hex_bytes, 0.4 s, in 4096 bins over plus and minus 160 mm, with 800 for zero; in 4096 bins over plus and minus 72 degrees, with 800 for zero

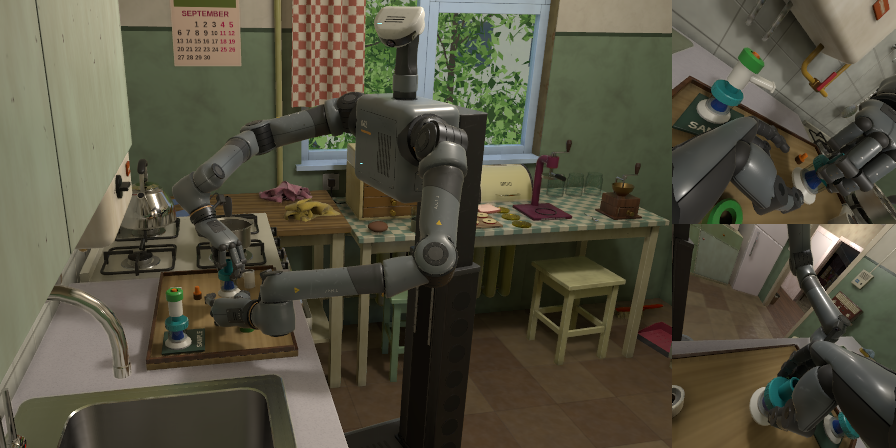R -258 610 1377, 4 100 -3, 75 -5 -66, 40, tips 16 18 123, 26 74 125, 6 75 125, -14 43 56. L -250 649 1307, -16 20 97, 97 -15 20, 35, tips 17 -11 124, 27 -81 125, 6 -44 75, -13 -40 67. Camera 726, 1 33 94, 100 -2 0

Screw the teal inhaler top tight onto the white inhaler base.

8117FC8018017F87F7BD080E80380A8008008008008008008008008007FF80A815800800800A34800800800800800800800800800800800800
